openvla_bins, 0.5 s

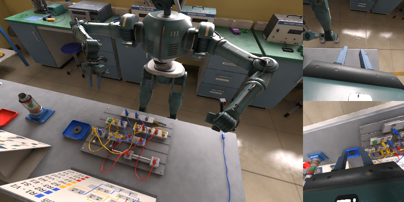R -319 -86 792, -11 88 46, 96 21 -17, 40. L 326 101 721, 27 11 96, 90 33 -29, 36. Base. Camera 710, 1 -67 -74

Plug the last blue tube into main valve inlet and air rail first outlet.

128 128 128 128 128 128 94 175 171 139 160 141 124 84 128 128 128
